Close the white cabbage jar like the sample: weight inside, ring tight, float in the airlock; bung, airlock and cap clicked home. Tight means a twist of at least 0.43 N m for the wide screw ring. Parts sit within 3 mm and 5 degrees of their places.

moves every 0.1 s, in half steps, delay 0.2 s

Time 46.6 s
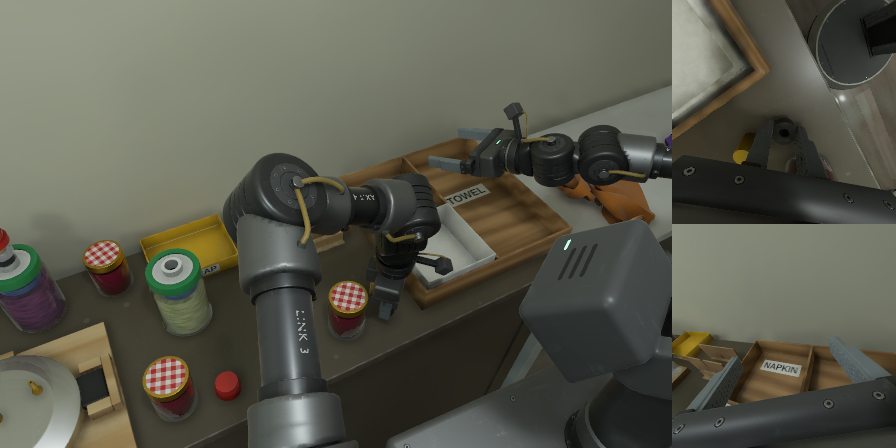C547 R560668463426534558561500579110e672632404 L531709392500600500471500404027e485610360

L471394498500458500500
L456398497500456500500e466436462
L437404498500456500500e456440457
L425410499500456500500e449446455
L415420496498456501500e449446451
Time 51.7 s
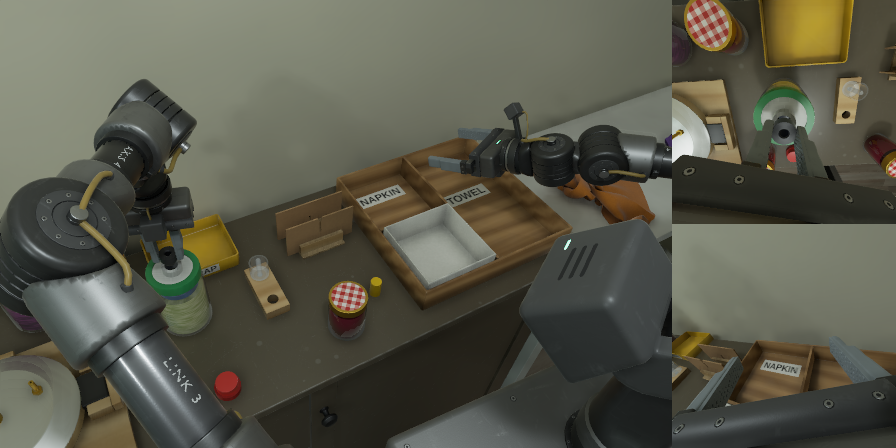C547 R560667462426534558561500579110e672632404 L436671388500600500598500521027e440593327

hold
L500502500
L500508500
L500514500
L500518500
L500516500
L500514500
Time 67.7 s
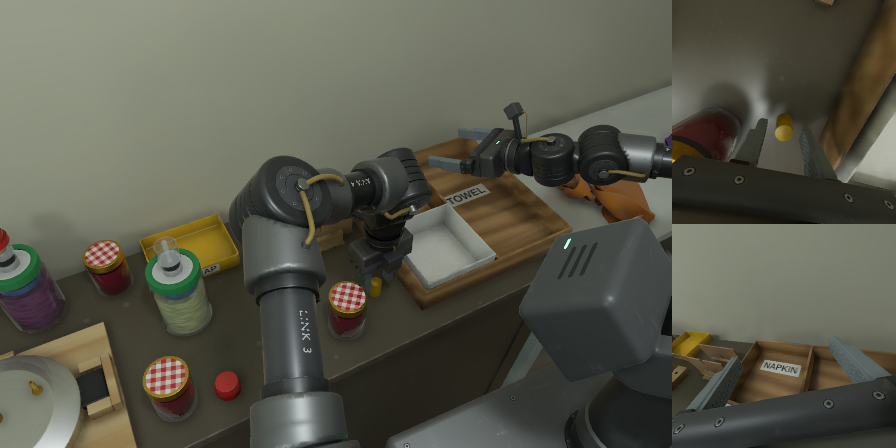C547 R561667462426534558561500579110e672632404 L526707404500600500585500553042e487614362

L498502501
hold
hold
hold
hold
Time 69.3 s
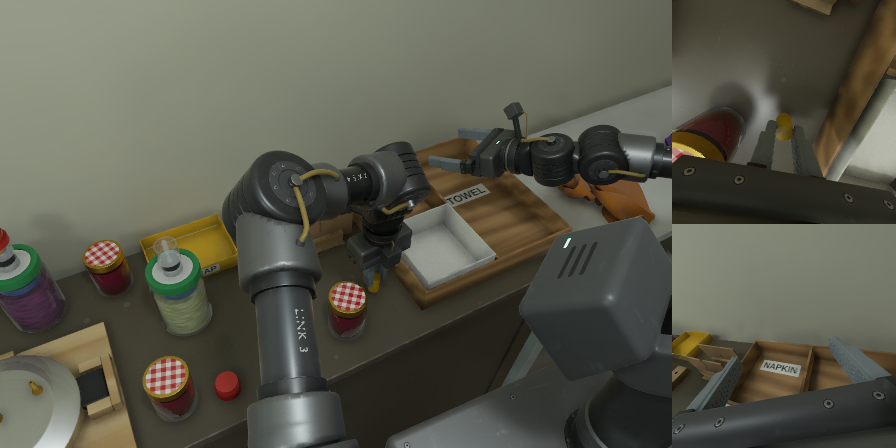C547 R561668463426534558561500579110e672632404 L524700403500600501584499554021e484609360

L422400487e450428453
L418400486500494500500
L418402486500494500500
L420402486500494500500e469426441
L420404486498496501500e482426441
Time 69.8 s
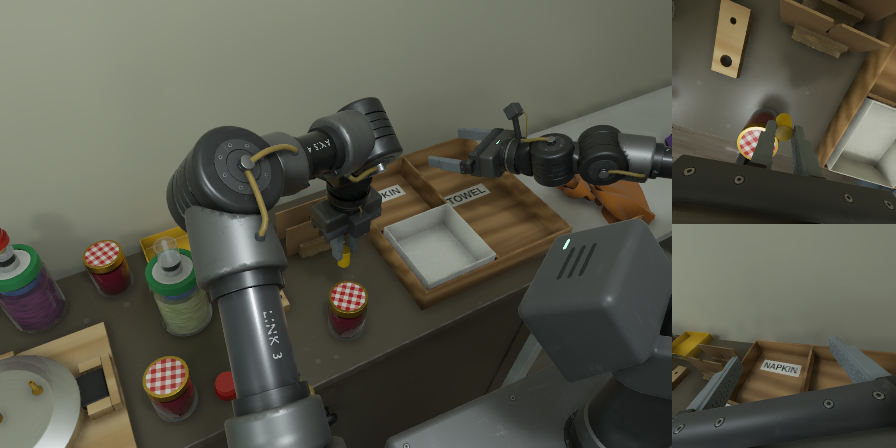C547 R561668463426534558561500579110e672632404 L505676400500600501582499558021e472593349

L417402484498496501500
L417406484500494500500
L409416485500494500500
L397430483500494500500e487456449
L386452481498494501500e485464454
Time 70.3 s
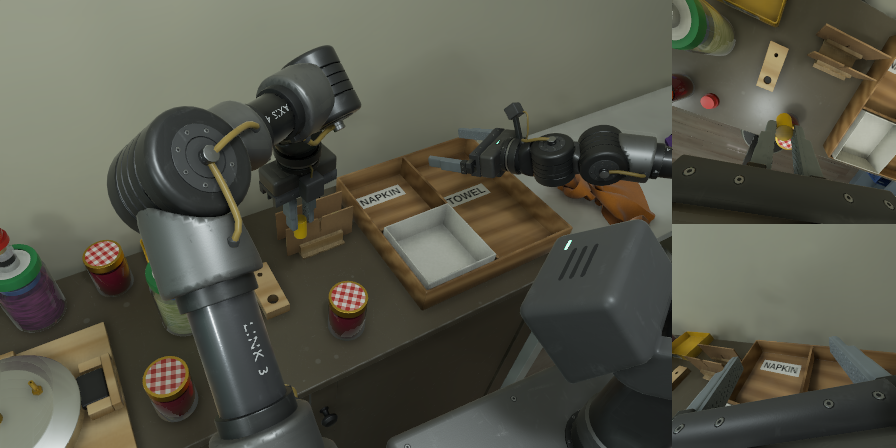C547 R561667462426534558561500579110e672632404 L486654397500600501579499561021e466578336

L379470480e474478461
L374490479501494502500e461496470
L372500478501494502500e457508476
L372506478500494500500e458516484
L379508480500496500500e462518491
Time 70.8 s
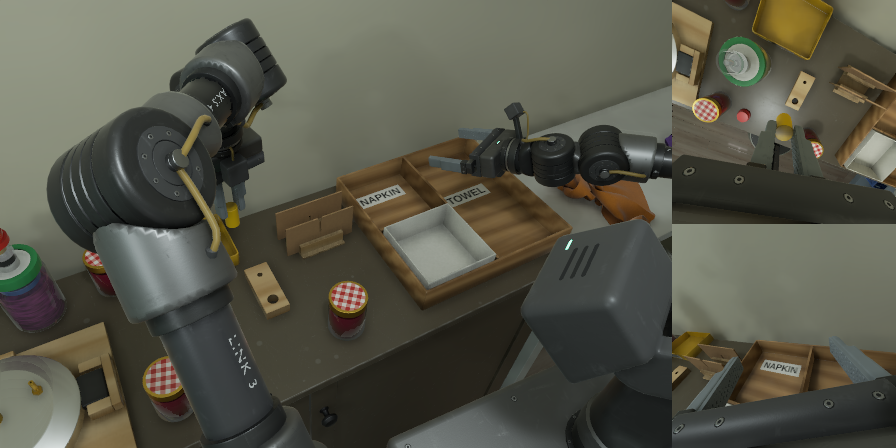C547 R561668462426534558561500579110e672632404 L458647392500600501576499565021e460574327

L399510483500496500500
L427512487501496502500
L459508492
hold
hold
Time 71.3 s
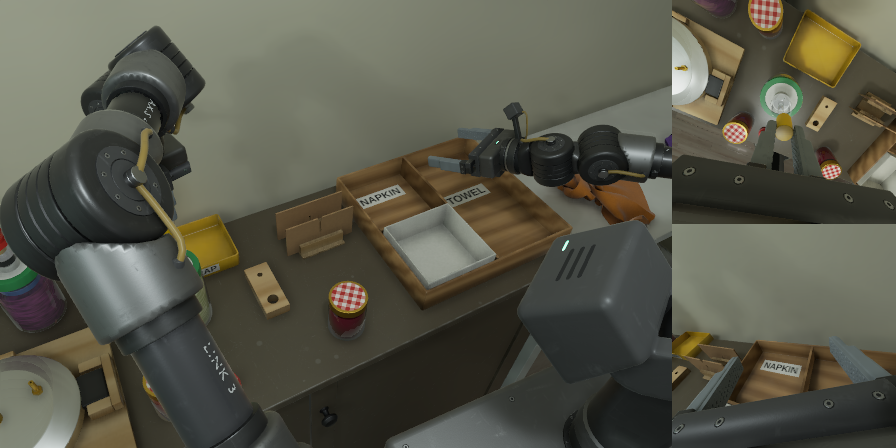C547 R560667462426534558561500579110e672632404 L436650388500600501574499567021e453578325

hold
hold
hold
L500508500
L501516502
L501528502
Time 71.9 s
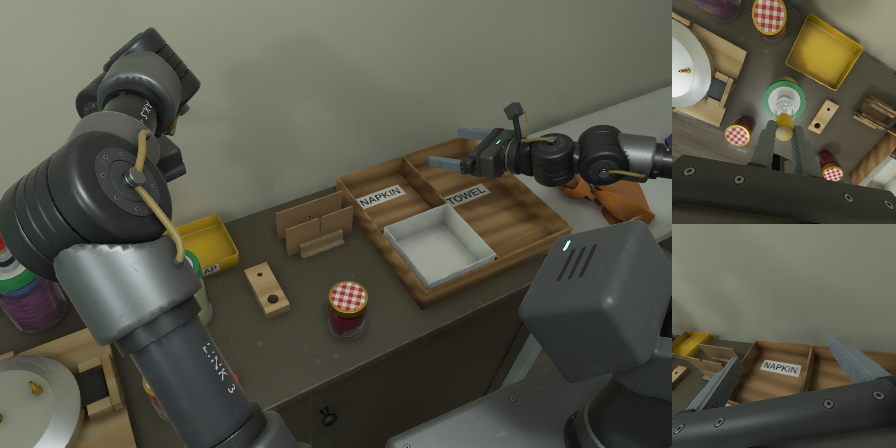C547 R560667463426534558561500579110e672632404 L436650388500600501574500567021e452578325

L500534500
L499546498
L499550498
L500542500
L498526501500500500500
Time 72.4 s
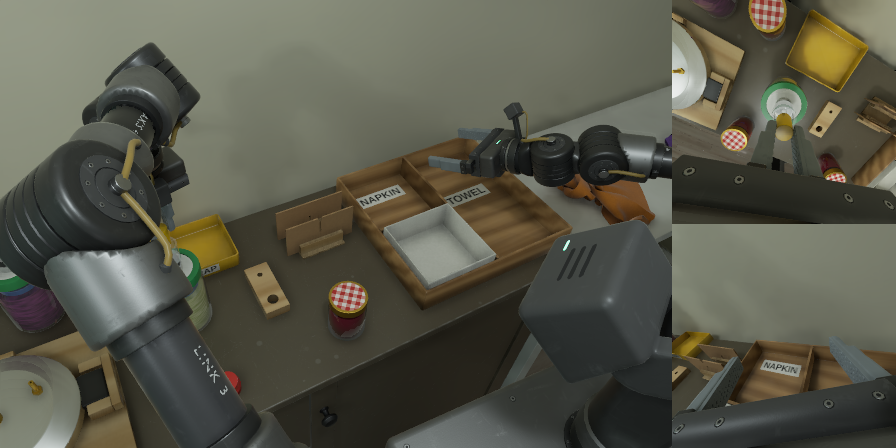C547 R561668463426534558561500579110e672632404 L436657388500600501574500567021e448582325

L500512500
hold
hold
hold
L500500500500500500513
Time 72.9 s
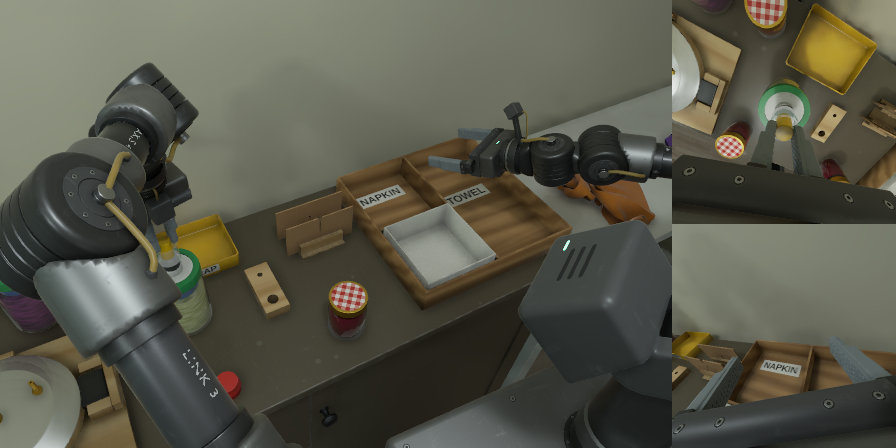C547 R561667462426534558561500579110e672632404 L436662388500600501574500567021e446584325

hold
hold
hold
hold
hold
hold
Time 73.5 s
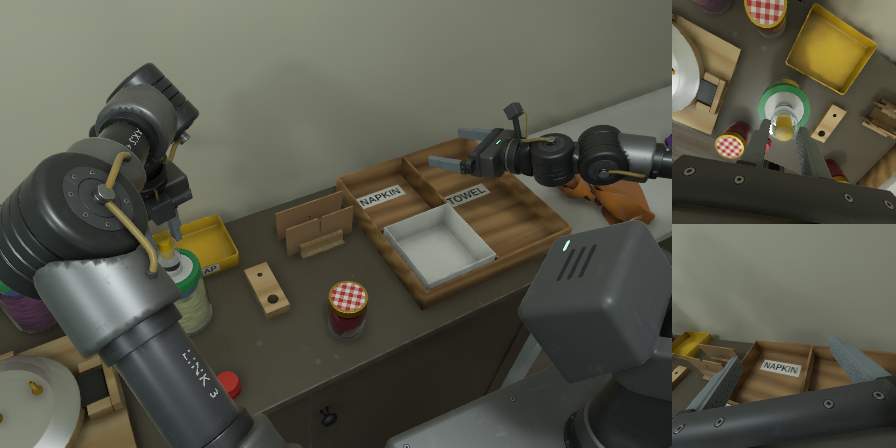C547 R561667463426534558561500579110e672632404 L436662388500600500574500567034e446584325

hold
L499484498500498500500
L504468494500494500500
L516470475500486500500
L533490453500476500526
L544516430500470500500
L552536418500468500500
L555548413499468498500e444512438
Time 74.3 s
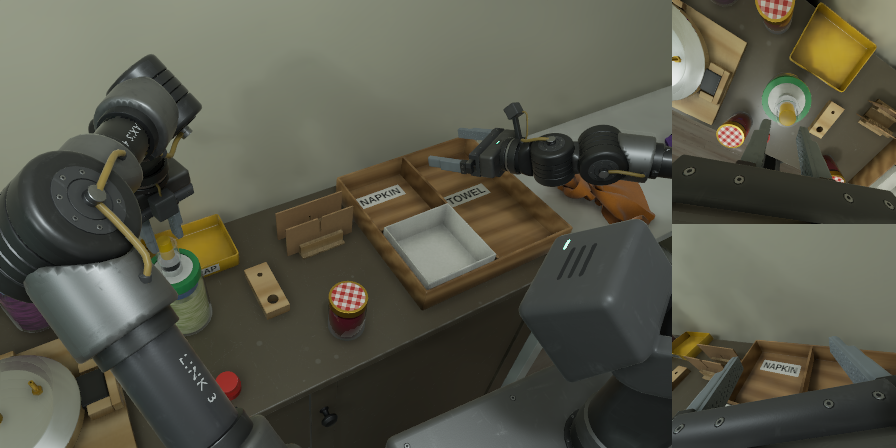C547 R561668463426534558561500579110e672632404 L440658383500600500566500575034e443581318

L557552414499470498500
L558554416499470498500
L557560418499468498500
L550572428499466498500
L537586441499466498500
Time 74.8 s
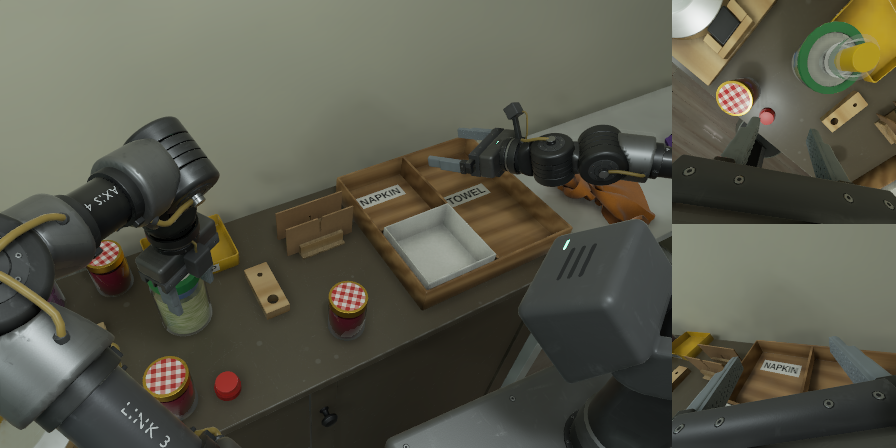C547 R561667463426534558561500579110e672632404 L453670363500600501546499589060e431586305

L526600460497466499500e478550521
L516604479497468499500e484552532
L507590491500474500500
L503566497500482500500e485548523
L501534497e487534511
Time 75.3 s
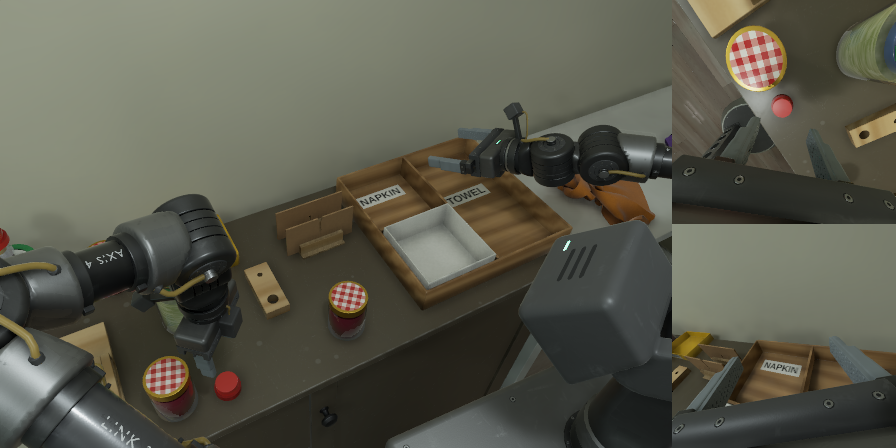C547 R560668462426534558561500579110e672632404 L460691353500600500520500598060e425597309

L499514498500496500500e493518505
hold
hold
hold
hold
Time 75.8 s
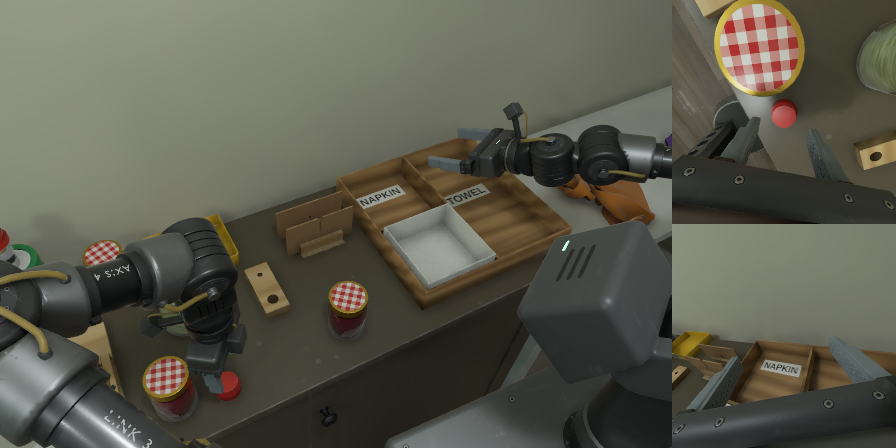C547 R560667462426534558561500579110e672632404 L460698352500600500513500599060e424602311

L500514500
L500530500
L501552497
L501564497
L501558497
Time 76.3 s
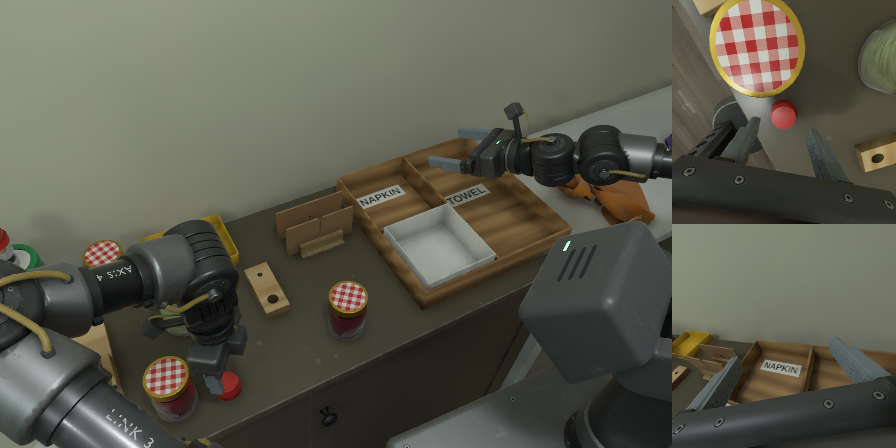C547 R561667462426534558561500579110e672632404 L460701352500600500514500599060e423605313

L500538500500500500467
L500518500
hold
hold
hold
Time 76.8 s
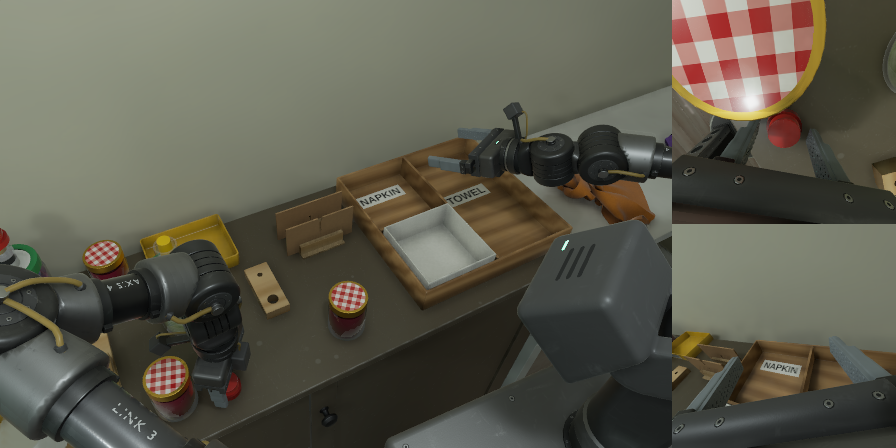C547 R560667463426534558561500579110e672632404 L461711352500600500514500599051e423611316

hold
hold
hold
L500476500
L500450500
L499412503
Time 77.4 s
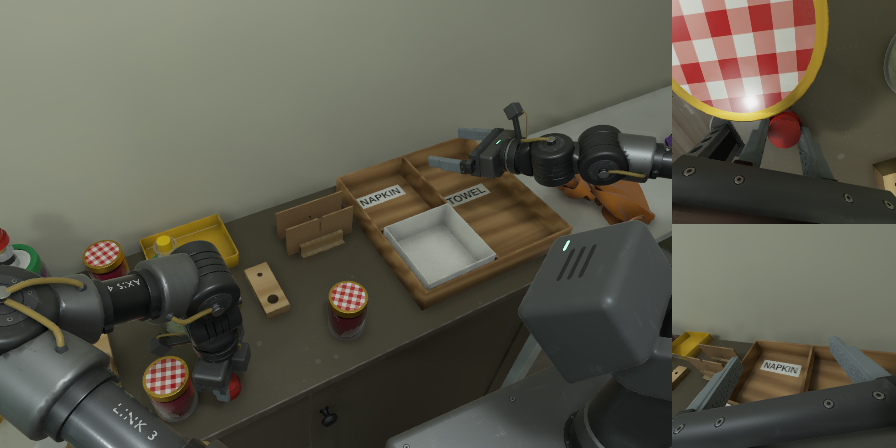C547 R560668463426534558561500579110e672632404 L461710352500600500514500599037e423611315

L497390503
L490376514
L483376528
L471386543
L462394557e534440494
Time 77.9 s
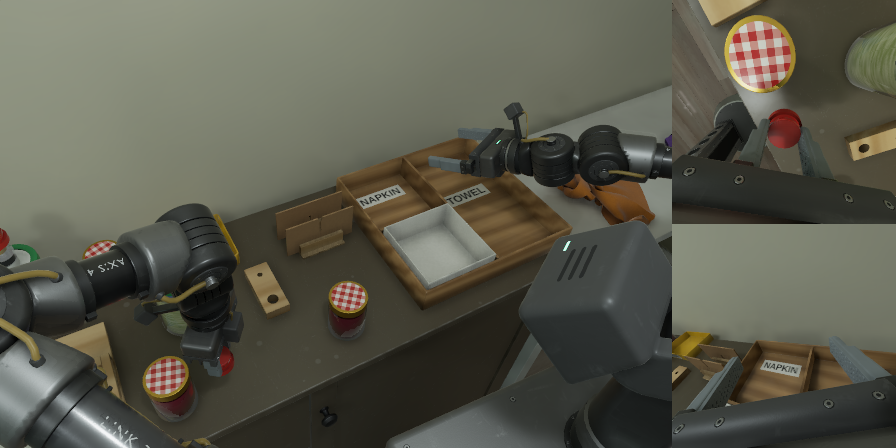C547 R561667462426534558561500579110e672632404 L459685355500600500514500599037e425596307

L457400566e549430505
L454402569e557432515
L454404571e559444527
L450410577e563458542
L444428583e567474562
